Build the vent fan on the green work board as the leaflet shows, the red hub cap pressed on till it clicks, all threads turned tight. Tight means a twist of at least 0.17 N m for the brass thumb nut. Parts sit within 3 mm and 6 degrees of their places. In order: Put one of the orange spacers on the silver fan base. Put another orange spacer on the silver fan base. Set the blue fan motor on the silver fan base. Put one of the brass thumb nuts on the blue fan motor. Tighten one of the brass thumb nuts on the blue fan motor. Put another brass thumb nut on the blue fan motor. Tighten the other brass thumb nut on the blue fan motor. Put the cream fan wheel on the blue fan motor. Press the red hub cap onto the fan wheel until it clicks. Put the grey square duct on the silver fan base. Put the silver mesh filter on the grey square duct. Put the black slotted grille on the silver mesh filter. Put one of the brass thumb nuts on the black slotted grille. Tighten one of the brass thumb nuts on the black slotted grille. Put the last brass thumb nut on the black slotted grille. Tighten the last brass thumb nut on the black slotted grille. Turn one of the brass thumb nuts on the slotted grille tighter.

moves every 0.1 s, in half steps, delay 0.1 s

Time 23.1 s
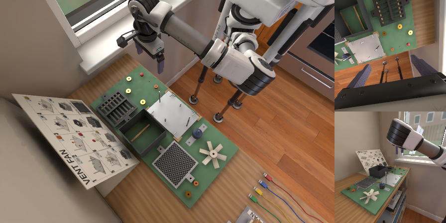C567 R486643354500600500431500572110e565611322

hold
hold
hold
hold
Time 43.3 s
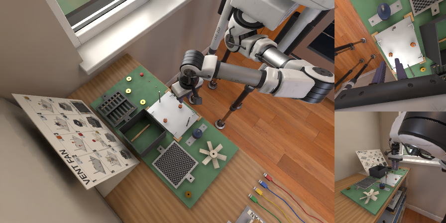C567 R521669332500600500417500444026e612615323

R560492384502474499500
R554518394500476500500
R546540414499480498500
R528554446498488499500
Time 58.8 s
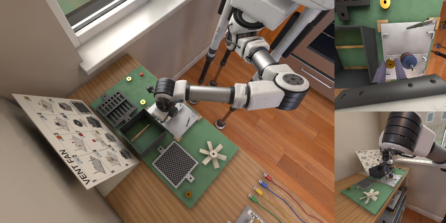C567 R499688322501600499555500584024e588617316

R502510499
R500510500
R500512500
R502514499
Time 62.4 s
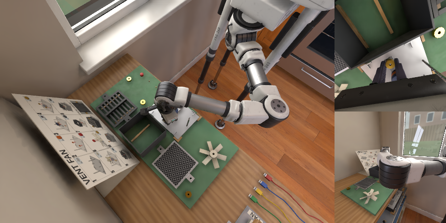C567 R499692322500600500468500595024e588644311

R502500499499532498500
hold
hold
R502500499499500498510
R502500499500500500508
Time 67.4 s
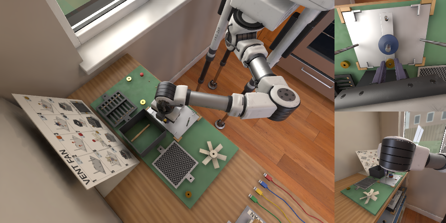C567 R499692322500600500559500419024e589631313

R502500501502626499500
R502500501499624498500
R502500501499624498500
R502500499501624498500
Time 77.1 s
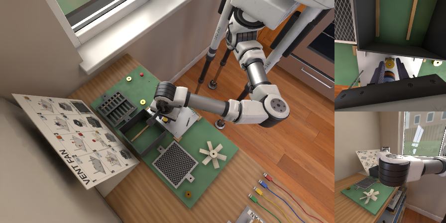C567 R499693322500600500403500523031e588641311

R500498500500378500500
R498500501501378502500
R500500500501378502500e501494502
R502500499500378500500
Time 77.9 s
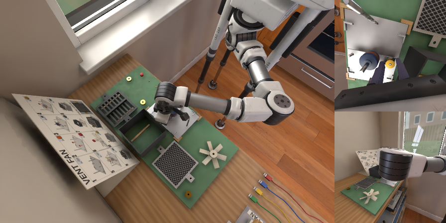C567 R499693322500600499489499401031e588635312

R500500500501378502500
R502500499500378500500e499486502
R500500500500378500500
R500500500500378500500
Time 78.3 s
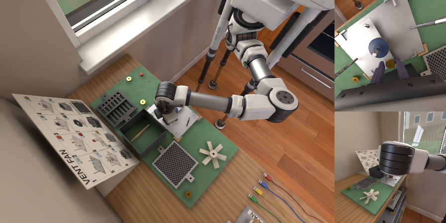C567 R499693322500600500567499426031e589632312

R500500500498378501500
R500500500499378502500
R500500500501378502500
R500500500501378502500e499482504
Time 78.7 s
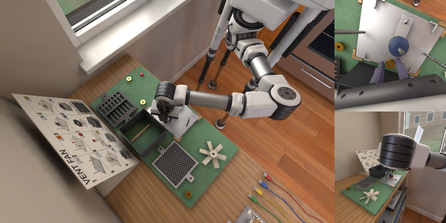C567 R499693322500600499600500501031e589627313

R500498500500378500500
R500500500500386500469
R500500500500424500500
R500500500500468500500
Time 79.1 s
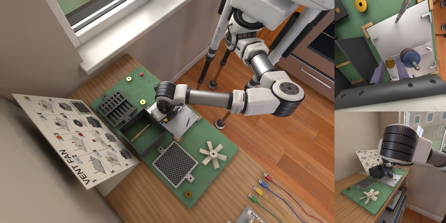C567 R499693322500600499569500573031e588622315

hold
hold
hold
R500500500500508500500
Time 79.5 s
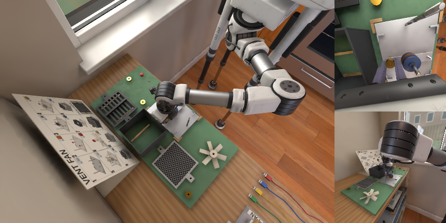C567 R499693322500600499564500577023e588622315

R500500500500546500500
R500500500500590500500
R500500500500616500500
R502500499499622498500
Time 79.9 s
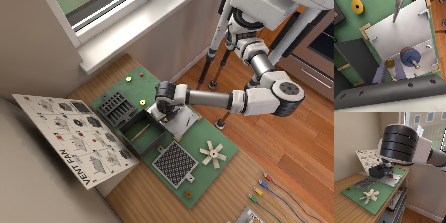C567 R499693322500600499593500536023e589625314

R502500499499622498500e502530493
R502500499499622498500
R500500500501622498500
R502500499499622498500
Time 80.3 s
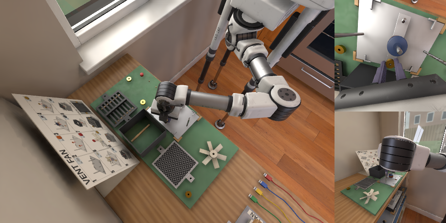C567 R499693322500600499589500454022e589631313

R502500499499622498500
R502500499499622498500
R502500499499622498500
R502500499499622498500
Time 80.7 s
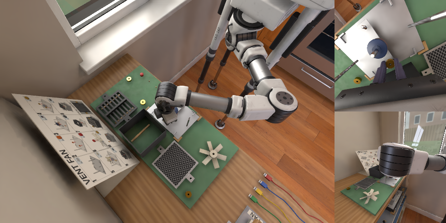C567 R499693322500600500525500403022e589634312

R502500499499624498500
R502500499499624498500
R502500499499622498500e495522497
R502500499499622498500
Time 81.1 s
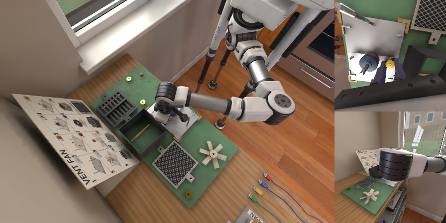C567 R499693322500600500443500418022e589638311

R502500499499622498500
R502502499499622498500
R502502499499622498500
R502502499499622498500
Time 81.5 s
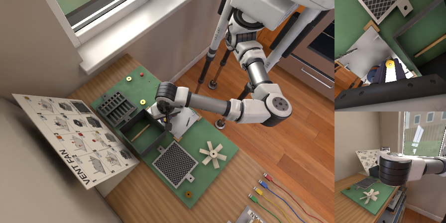C567 R499693322500600500401500488022e589641311

R502502499499622498500
R502502499499622498500
R502502499499622498500
R502502499499622498500
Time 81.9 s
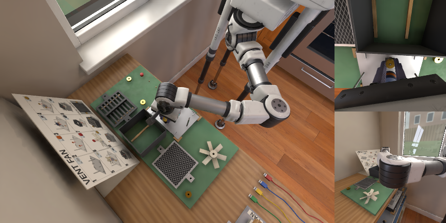C567 R499693322500600500425500566022e588643311

R502502499499622498500
R502502499498616499510
R502502499498576499509
R502502499498532499500
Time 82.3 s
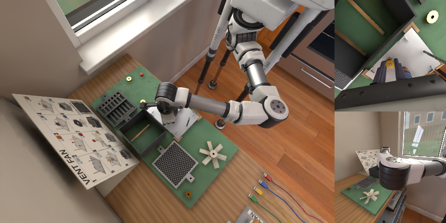C567 R499693322500600500489500599024e588644311

hold
hold
hold
hold
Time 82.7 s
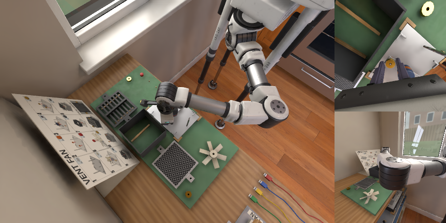C567 R500693322500600499491501600031e588644311

hold
R500500500500452500500e500502500
R500498500500404500500
R498498501501378502500
R498498501501378502500
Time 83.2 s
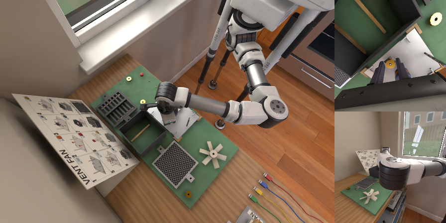C567 R499693322501600499452501588031e588643311

R500500500501376502500e500498500
R500500500501376502500
R500502500501376502500
R500502500501376502500
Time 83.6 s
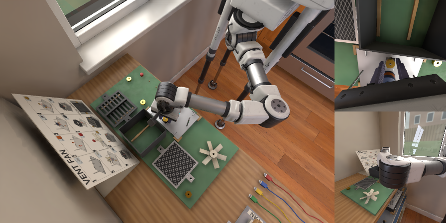C567 R499693322499600499402500521031e588642311

R500500500501376502500
R500498500501376502500
R500498500501376502500
R499500498501376502500
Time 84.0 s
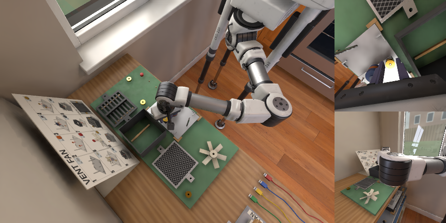C567 R499693322499600499420499440031e589639311

R500500500501378502500
R500500500501378502500
R500500500501376502500
R498500501501376502500e501488502
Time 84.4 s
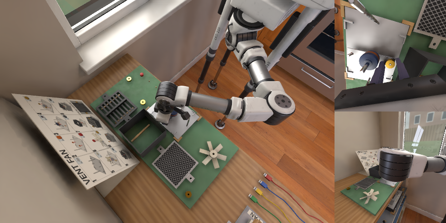C567 R499693322499600498493498400031e589635312

R500500500501376502500
R500498500501376502500
R500498500501376502500
R500500500501376502500
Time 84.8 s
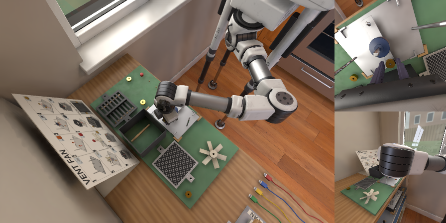C567 R499693322499600498571499429031e589632312

R500500500500376500500e499482502
R498500501501384502469
R498500501500424500500
R500500500500468500500
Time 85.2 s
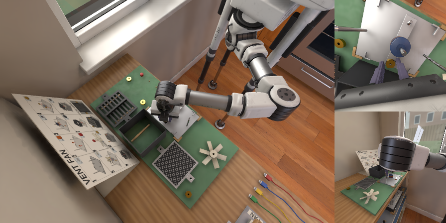C567 R499693322500600498600500503031e588628313

hold
R498500501501508502500
R498500501500550500500
R498500501500594500500
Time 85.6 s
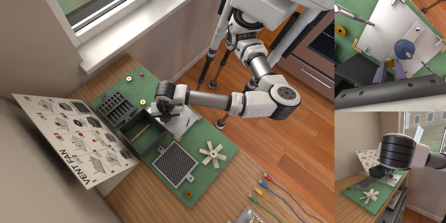C567 R499693322500600498600500506022e588629313

R498500501500620500500
R498500501500626500500
R498500501499626498500
R498500501499626498500e501524496
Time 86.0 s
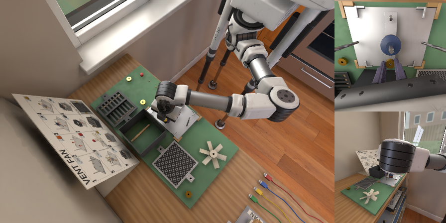C567 R499693322499600498566499425022e589633312

R498500501499626498500
R498500501499628498500
R498500501499628498500
R498500501499628498500
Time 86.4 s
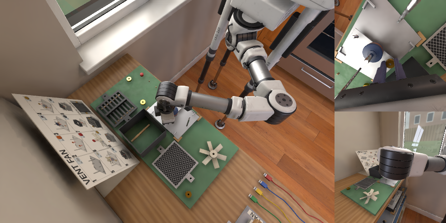C567 R499693322499600499496499400022e589637312

R498500501499626498500
R498500501499626498500
R498500501500626500500
R498500501500620500500e499518498
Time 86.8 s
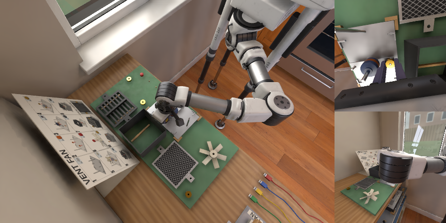C567 R499693322499600499422499438022e589639311

R498500501500580500500
hold
R498500501500508500500
hold
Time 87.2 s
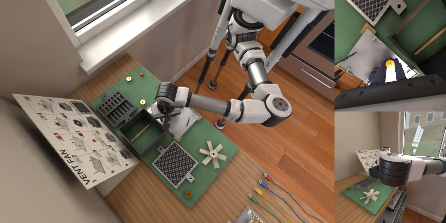C567 R499693322499600500402499478022e589641311

hold
R498500501500538500500
R498500501499574498500
R498500501499596498500
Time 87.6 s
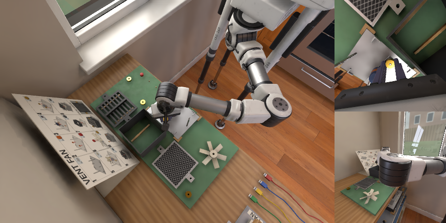C567 R499693322499600500400499494022e588641311

R498500501500598500500
R498500501500600500500
R498500501500594500500
R498500501500564500500
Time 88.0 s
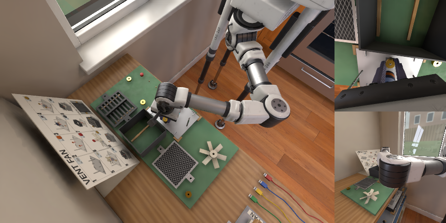C567 R499693322500600500417500555025e588643311

hold
hold
hold
R501500502500502500510
hold
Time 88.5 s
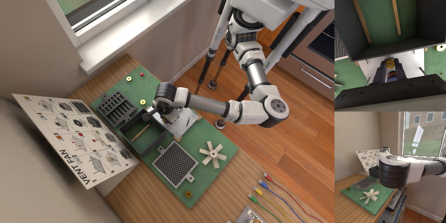C567 R499693322500600500429500570023e588643311

hold
hold
hold
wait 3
R500488500
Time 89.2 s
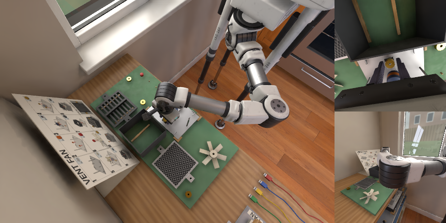C567 R499693322500600500429500571033e588643311

R500472500
R498444501
R495424506500494500503
R481410522500472500500e477434507
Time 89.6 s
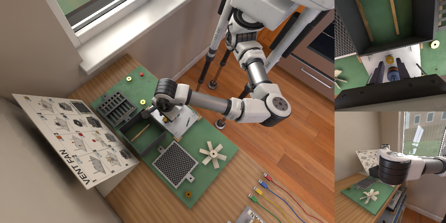C567 R499683322500600500429500570033e587638311

R464412542500446500500
R448438563500420500500
R437472575500406500500
R434496580500398500500
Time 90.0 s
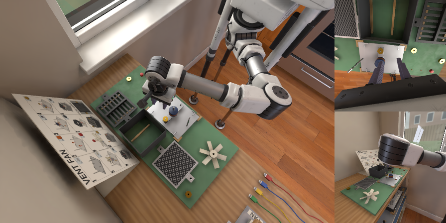C567 R490670333500600500404500528036e576625313

R432500582500396500500
R432500582500396500500
R432500582502396501500
R434500580501396502500e417492522
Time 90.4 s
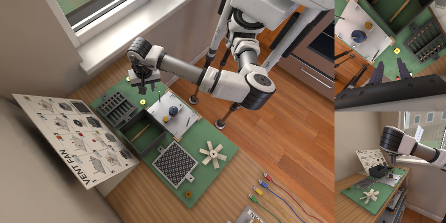C567 R476670350501600500409501458036e560616318

R434500580501394502500e413504523
R432502580501396502500e410514526
R432504580501396502500e415500536
R434514580500398500500e416500541
